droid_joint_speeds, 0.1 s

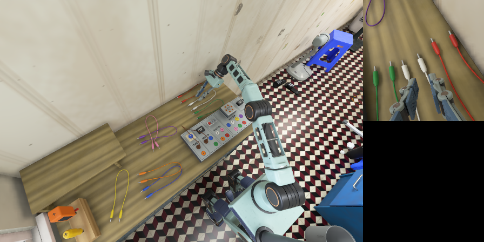R joints 24 70 2 30 32 90 72, 695 -120 62, 8 56 -82, 99 -14 0, 23. Torso joints 308. Base. Camera 248 396 952, 36 -30 -88, -58 -81 4

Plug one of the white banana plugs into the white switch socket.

[0.00, -0.02, 0.00, 0.04, 0.00, -0.02, -0.01, 0.83, 0.000, 0.000, 0.000, 0.00]
